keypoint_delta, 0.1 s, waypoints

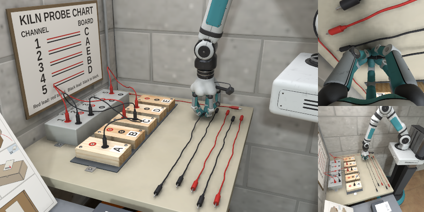R 170 453 1049, 5 99 12, -100 4 6, 9, tips 0 -12 146, 14 -8 144, 7 13 145, -5 9 146, -17 -5 143. Base. Camera 468, 0 38 93, 100 0 0

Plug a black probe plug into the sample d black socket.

R495490493491500495509500493t500516490i486508490m491483488r512481484l519506489 B500501500
